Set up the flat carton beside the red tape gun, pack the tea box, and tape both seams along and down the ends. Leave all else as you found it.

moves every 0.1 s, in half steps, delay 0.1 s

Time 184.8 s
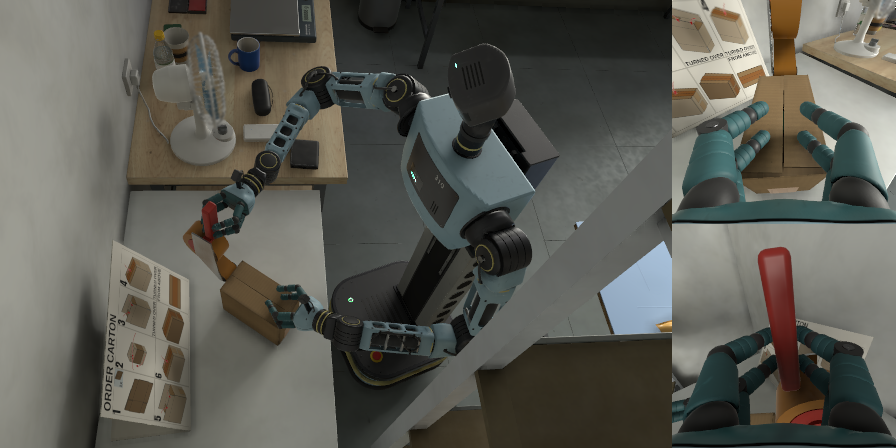C558 R456786416447500415415508552015t517485630i519516630m481520630r481489630e518781531 L497831390421537549553500585032t519524631i519476631m481476631r481524631e617814365

R540480476516500525500
R542484473516500525500
R546490471515500524500t501529484m500453461r500540469
R549496469514498522500 Lr500513503
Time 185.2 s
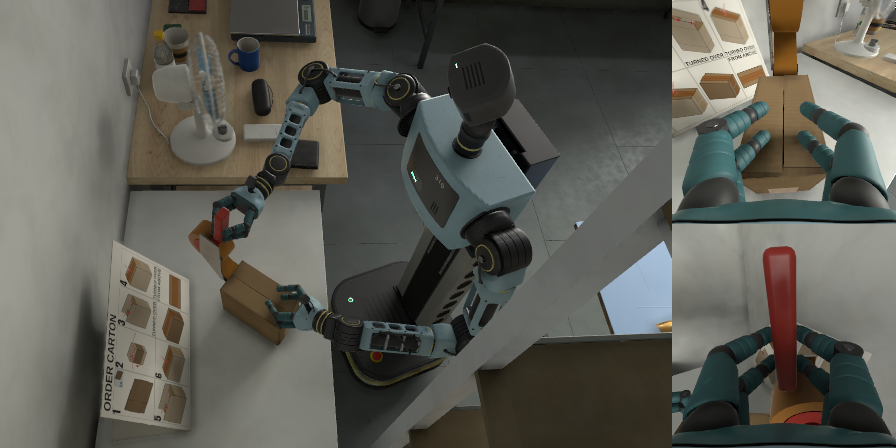C558 R463783412447500415415491553015t518485630i519516630m481518630r481487630e516776531 L497831390421536549553500585032t519524631i519476631m481476631r481524631e617814365

R549498469514498522500
R558502464513498520500
R570508458513500520500m500454463
R581512452511500517500 L504514503
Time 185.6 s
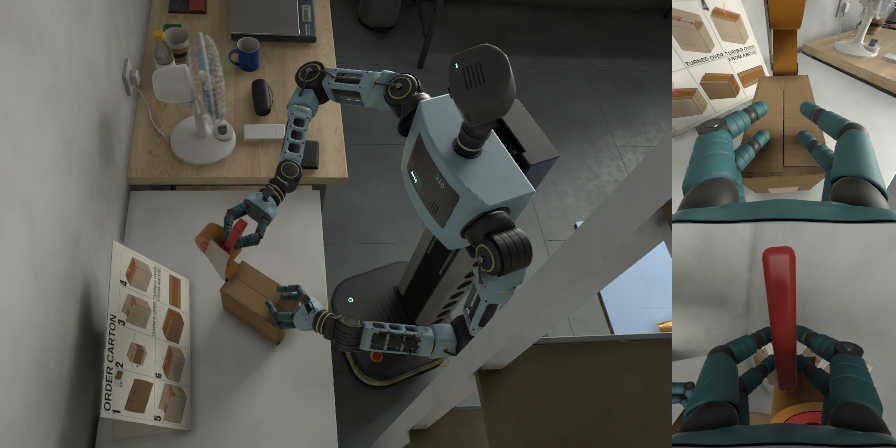C558 R471783407448500415417476551015t518485630i519516630m481518630r481487630e514774529 L497831390421536550553500585032t519524631i519476631m481475631r481524631e617814365

R583514448509500513500 Lr500513502
R576514452507500510500
R568512457 Lm500496501
R556510465501498502500e492512464 L505510502t500512500i500488500m500483500r500526499
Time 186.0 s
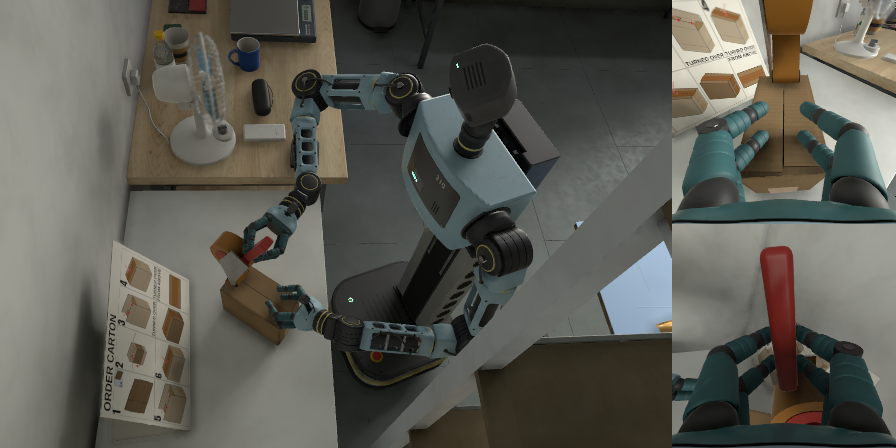C558 R484784399447500415420465549015t518485630i519516630m481518630r481487630e512776522 L497831390421536549553500585032t519524631i519476631m481474631r481524631e617814365

R545508474500498500500e495510469 L511504499t500524500i500476500m500468498r500542496
R536508478 L517496493t500533500i500466500m500452494r500558489
R531506481499500498500 L523486488t500534498i500461497m500444484r500563477
R530506484499500498500 L531478481502500504500t500530493i500468493m500450475r500541480
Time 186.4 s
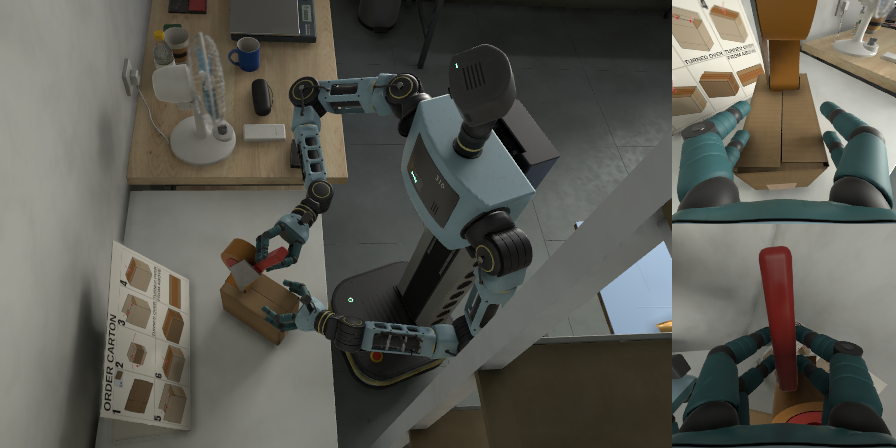C558 R491785394448500415421462548015t518485630i519515630m481518630r481487630e510778517 L498831390422537550553500585084t519551632i519451632m481442631r481565629e618814364

R530508484501500497500 L541480476506500511500t500519494i500479494m500483491r500507497
R530508484501500497500 L548488472510500515500m500506503r500489507
R528508485499500498500 L554494469512500518500m500515509r500487508
R528508485499500498500 L554504469513498520500
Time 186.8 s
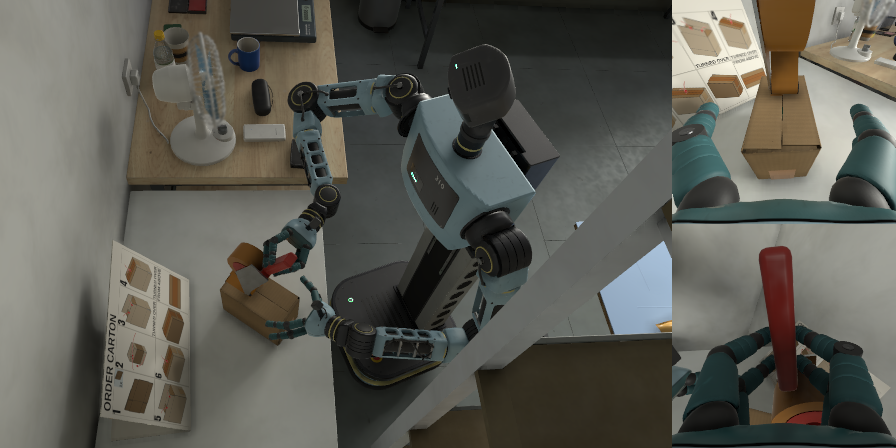C558 R495785392448500415422460548015t518485630i519515630m481518630r481487630e510779514 L505828386420532551553500585112t519575626i519425626m481416621r481582622e624813363

R526508486499500498500 L551514468513498520500m500506503
R526508486499500498500 L543528475513498520500
R526508486499500498500 L533544480511496521500
R525508484499500498500 L519554490509496518500
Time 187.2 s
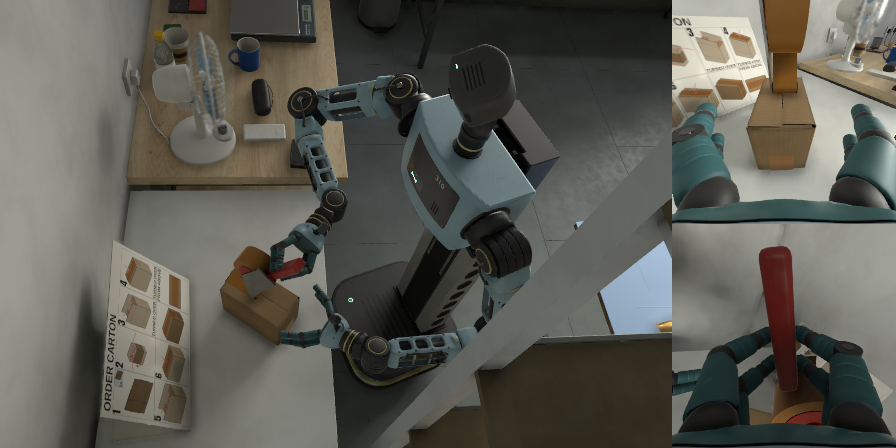C558 R500786389448500415423458547015t518485630i519515630m481518630r481487630e510780510 L513830381417519552553500585112t519576626i519424626m481424625r481576625e633813366

R527510483501500497500 L510562497508496514500
R527510483501500497500 L503564501507498512500
R530510484500500500500 L501566502506498511500
R530510484 L499564503506498511500
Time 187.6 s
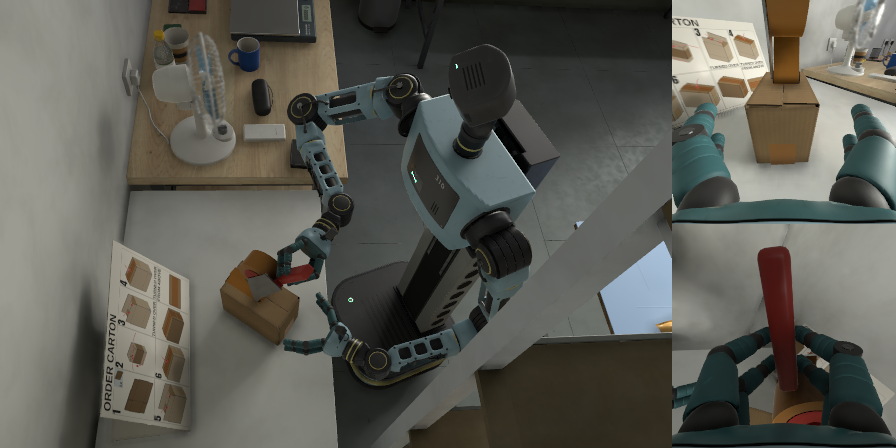C558 R504787386448500415424456547015t518484630i519515630m481518630r481487630e510782506 L514840380414509551551500586112t519576626i519424626m481424625r481576625e632815374

R532510483499500498500 L499564503507498510500
R532510483499500498500i499458467m499454462r499540469 L496562505506498508500
R531510481501500497500t502530483i499458467m499454462r499540469 L493558508504498507500
R529512482502500499500i499458467m499454462r499540469 L484550513503498505500
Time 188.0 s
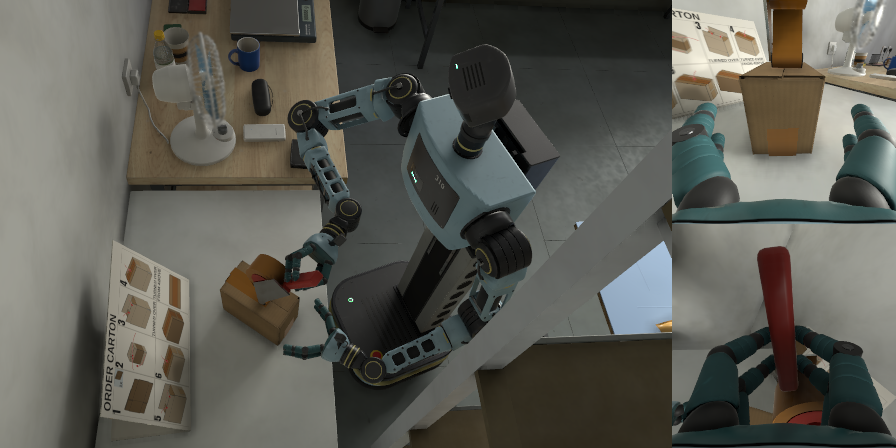C558 R509787383448500415425453546015t518484630i519515630m481518630r481487630e511784502 L514850380414502551551500586112t519576626i519424626m481424625r481576625e626818380

R529512482i499458467m499454462r499540470 L477538517
R530512484499500498500i499458467m499454462r499540470 L465524523t500493504i500507504m500506504r500496503
R530512484499500498500i499458467m499453462r499540470 L454512529
R532512483499500498500i499458467m499453462r499539470 L451506531m500506503r500496503
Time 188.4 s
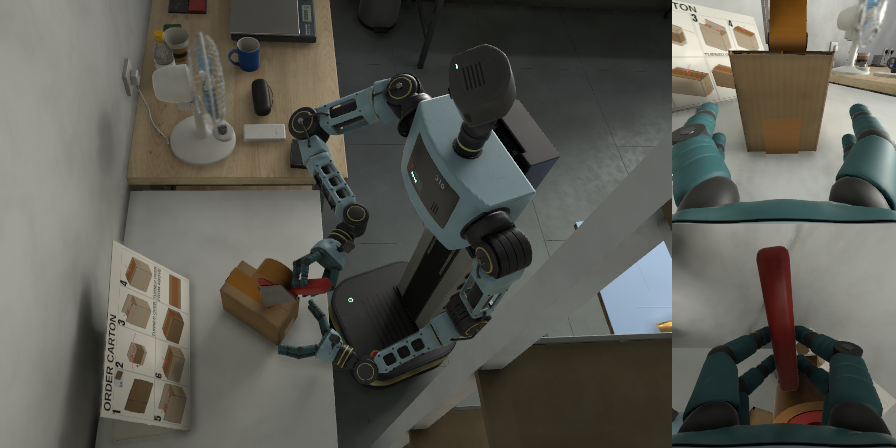C558 R513788380448500415426450545015t518484630i519515630m481519630r481488630e512785498 L510856383413500550550500587112t519573628i519427627m481426627r481574626e619818382

R532512483499500498500i499458467m499453462r499539470e507508471 L455502526t500498501m500503501r500499501
R532510483499500498500i499458468m499453462r499539471e507508471 L467500520t500495502i500508503m500508503r500493503
R529510482499500498500i499458468m499453462r499539471 Li500506501m500504502r500494503
R529512482i499458468m499453462r499539471 L494498506t500489501i500509501m500510502r500487503
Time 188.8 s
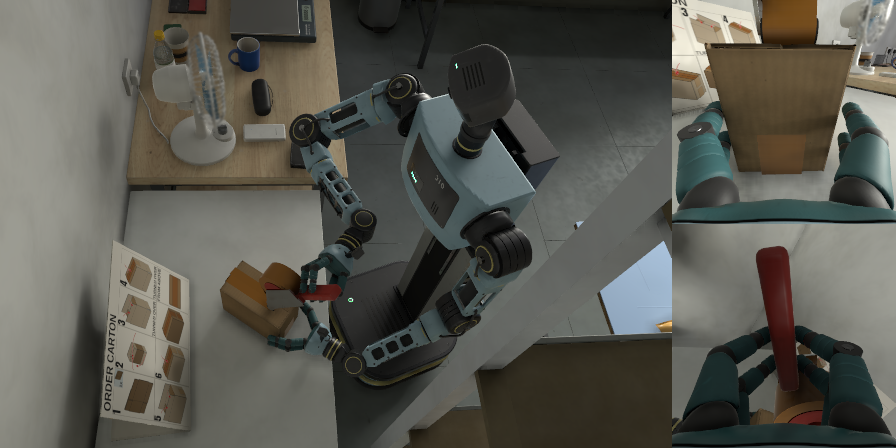C558 R518789378448499415428447544015t518484630i519515630m481519630r481488630e512786493 L502857387413500550550500587112t519567630i519433630m481432630r481570629e612818383

R529512482501500497500i499458468m499453462r499539471 Lt500494500i500499500m500503501r500489502
R530512484i499458468m499453462r499539471 Lt500496500m500502501r500494501
R530512484499500498500i499458468m499453462r499539471 Li500506502m500504502r500499501
R526510489i499458468m499453462r498539471 Lt500494502i500517504m500514504r500494502
